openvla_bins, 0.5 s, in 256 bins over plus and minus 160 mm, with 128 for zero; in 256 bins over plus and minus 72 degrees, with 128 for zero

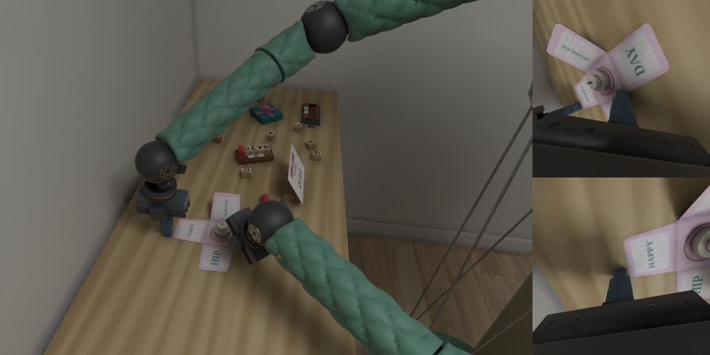R -239 130 944, -5 78 63, 99 10 -4, 0. L -76 157 918, -41 34 85, 48 87 -11, 0. Base. Camera 717, 5 -78 -63

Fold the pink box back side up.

134 128 126 128 128 128 0 128 128 128 128 128 128 1 128 128 128
